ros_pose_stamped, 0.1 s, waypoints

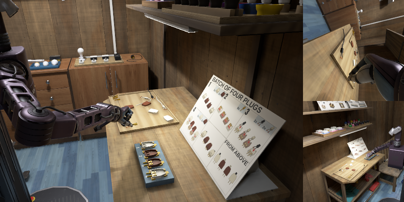R 489 -208 77, 61 -1 -79, 22 96 16, 0, tips 12 34 105, 14 43 106, 6 37 59, -9 34 52, -18 33 48. Base. Camera 270 -1044 587, 33 85 -42, 93 -37 -2
pose: {position: {x: 0.4889, y: -0.2083, z: 0.0769}, orientation: {x: 0.131, y: 0.938, z: 0.042, w: 0.318}}
gripper: {position: 0.0000}
thumb: {thumb_x: 0.0120, thumb_y: 0.0338, thumb_z: 0.1054}
index: {index_x: 0.0142, index_y: 0.0435, index_z: 0.1055}
middle: {middle_x: 0.0057, middle_y: 0.0365, middle_z: 0.0591}
ring: {ring_x: -0.0085, ring_y: 0.0340, ring_z: 0.0523}
little: {little_x: -0.0183, little_y: 0.0330, little_z: 0.0475}
base: {forward: 0.0000, left: 0.0000, turn_left: 0.000}

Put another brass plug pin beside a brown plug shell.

pose: {position: {x: 0.4847, y: -0.3109, z: 0.0760}, orientation: {x: 0.121, y: 0.942, z: 0.043, w: 0.310}}
thumb: {thumb_x: 0.0131, thumb_y: 0.0405, thumb_z: 0.1035}
index: {index_x: 0.0146, index_y: 0.0412, index_z: 0.1043}
middle: {middle_x: 0.0057, middle_y: 0.0365, middle_z: 0.0599}
ring: {ring_x: -0.0089, ring_y: 0.0341, ring_z: 0.0530}
little: {little_x: -0.0181, little_y: 0.0330, little_z: 0.0475}
base: {forward: -0.0007, left: -0.0006, turn_left: 0.000}
